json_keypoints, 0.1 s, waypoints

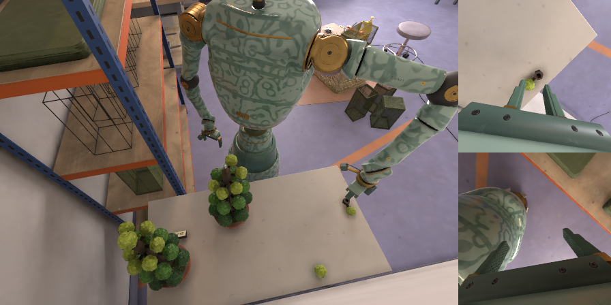R 27 -284 500, 0 1 -100, -1 -100 -1, 110. L 164 516 810, -1 0 -100, -92 38 0, 35. Base. Camera 726 303 1715, -46 -31 -83, -49 87 -5
{"right": {"points": [27.6, -285.8, 619.8, 28.0, -219.4, 500.6, 26.9, -349.4, 499.1]}, "left": {"points": [164.6, 515.7, 929.8, 138.4, 526.3, 810.0, 189.6, 505.0, 809.7]}, "base": [0.0, 0.0, 0.000]}

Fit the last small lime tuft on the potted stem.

{"right": {"points": [28.2, -285.1, 619.9, 29.1, -218.9, 500.5, 27.6, -348.9, 499.3]}, "left": {"points": [152.6, 525.4, 908.0, 126.9, 536.7, 788.1, 177.7, 514.7, 787.9]}}
